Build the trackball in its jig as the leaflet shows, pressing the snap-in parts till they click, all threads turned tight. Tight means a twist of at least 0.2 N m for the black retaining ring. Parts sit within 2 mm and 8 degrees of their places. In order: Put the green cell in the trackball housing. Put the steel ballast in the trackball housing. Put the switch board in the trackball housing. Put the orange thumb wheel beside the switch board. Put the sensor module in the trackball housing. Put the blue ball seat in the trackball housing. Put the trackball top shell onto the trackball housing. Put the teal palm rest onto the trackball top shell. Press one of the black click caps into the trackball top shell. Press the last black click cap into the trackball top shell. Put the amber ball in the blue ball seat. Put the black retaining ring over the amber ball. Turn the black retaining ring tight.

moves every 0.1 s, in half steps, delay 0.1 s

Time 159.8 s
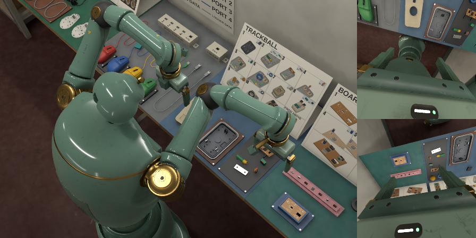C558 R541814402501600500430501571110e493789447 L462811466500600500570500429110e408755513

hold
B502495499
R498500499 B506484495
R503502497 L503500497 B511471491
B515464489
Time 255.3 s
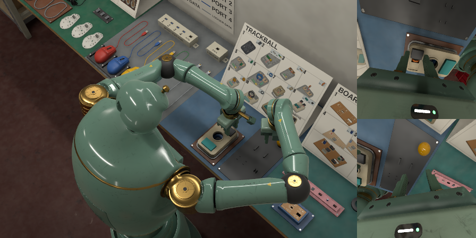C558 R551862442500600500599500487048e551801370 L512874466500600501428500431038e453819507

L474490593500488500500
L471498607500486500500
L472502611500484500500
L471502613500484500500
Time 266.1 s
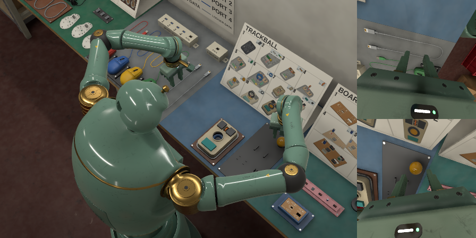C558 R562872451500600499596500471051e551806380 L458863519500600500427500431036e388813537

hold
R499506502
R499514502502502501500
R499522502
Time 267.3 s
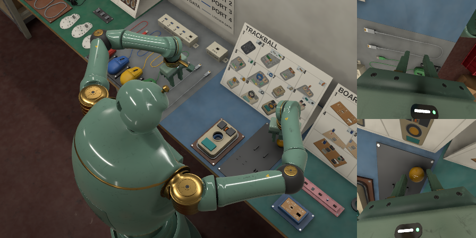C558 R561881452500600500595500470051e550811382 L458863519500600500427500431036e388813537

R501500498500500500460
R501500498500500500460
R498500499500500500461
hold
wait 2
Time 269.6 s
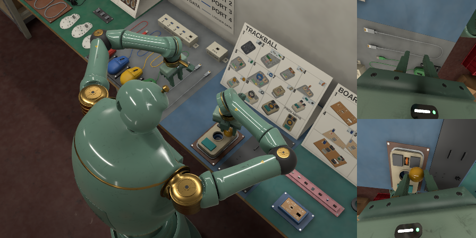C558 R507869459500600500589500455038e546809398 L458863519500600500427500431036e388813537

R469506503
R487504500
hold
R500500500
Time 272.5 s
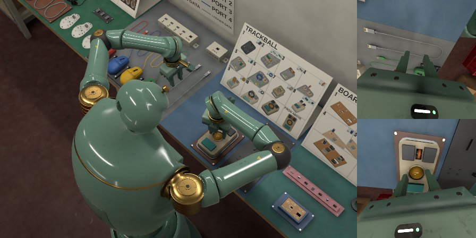C558 R499874460499600500588500453045e544813403 L458863519500600500427500431036e388813537

R499462497
R500468500
R500478500
hold
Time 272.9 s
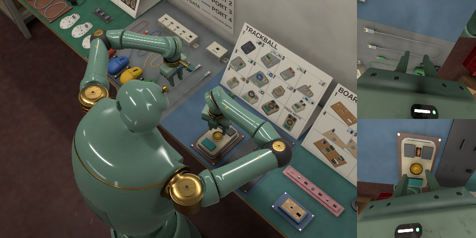C558 R499866460499600500588500453045e544809403 L458863519500600500427500431036e388813537

R498496499
hold
hold
B500499500
B503491502
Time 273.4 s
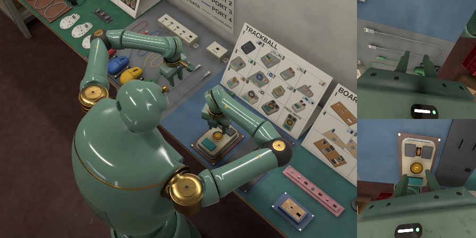C558 R499866460499600499588500453045e544808403 L458863519500600500427500431036e388813537

B507478505
B509468507
B508470506
B505481504
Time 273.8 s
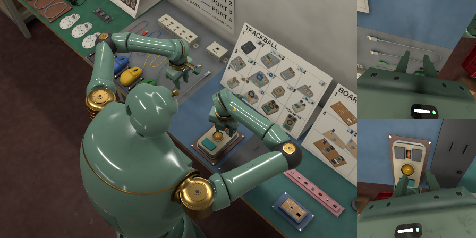C558 R508866455499600499589500455045e551808400 L465863514500600500428500430036e394813533

hold
hold
hold
hold
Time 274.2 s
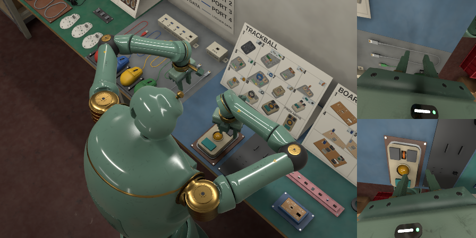C558 R509866455499600499589500455045e556808399 L466863513500600500429500430036e397813530

R515500489500498500523
R530500479500496500500
R555502464500494500500
R580504450500492500500
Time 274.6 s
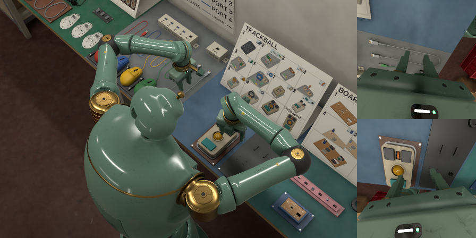C558 R514866451499600499590500457068e557808395 L467863513500600500429500430036e397813530

R594506440500492500500
R598506437501490498500
R598506435499490497500
R600504436498490499500
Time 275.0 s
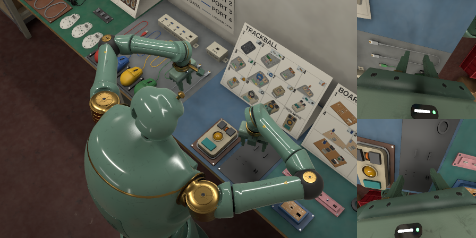C558 R535867439499600500593501463068e563806375 L467863513500600500429500430036e397813530

R603504435498490499500
R603504435501490498500
R600506436501490498500
R599506438498490499500
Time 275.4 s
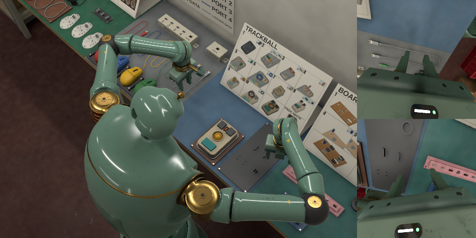C558 R557869425499600500596501471068e563805355 L467863513500600500429500430036e397813530

R602506437498490499500
R600506436499490497500
R600504436499490497500
R600504436500490500500
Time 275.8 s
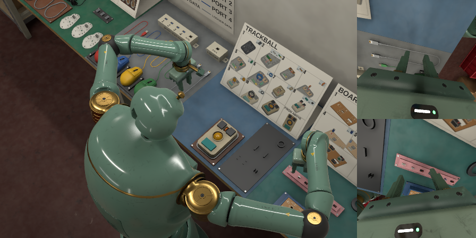C558 R579870412499600500598501478068e561805343 L467863513500600500429500430036e397813530

R600506436500490500500
R602506437499490497500
R602506437499490497500
R599506438499490497500
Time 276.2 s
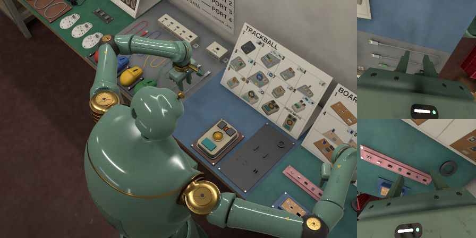C558 R601871398499600500599501486068e559806339 L467862513500600500429500430036e397813530

R594510442499490497500
R584514449499492497500
R561524464500494500500
R538530479
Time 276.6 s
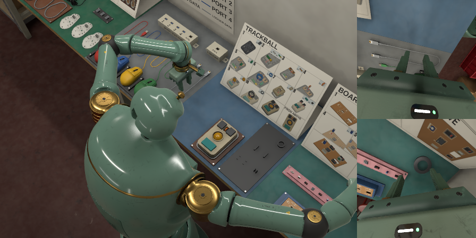C558 R620874386499600500600501492068e561807344 L467862513500600500429500430036e397813530

R518528492499498497500
R504520500
R499510502
hold
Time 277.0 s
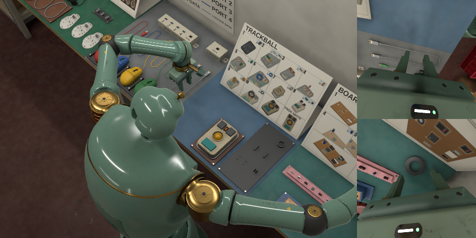C558 R624880384500600500600500494068e562810349 L467863513500600500429500430036e397813530

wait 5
R499498502
hold
hold
hold
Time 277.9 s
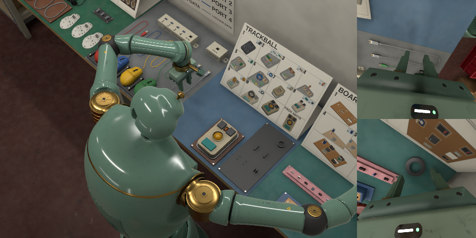C558 R624880384500600500600500494068e562810349 L467863513500600500429500430036e397813530

R498508506
R498518510
R499526513
R499528513
R500524506
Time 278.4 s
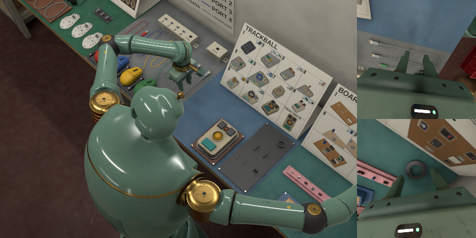C558 R624883386500600500600500494068e562812351 L467863513500600500429500430036e397813530

R499516502
hold
hold
hold
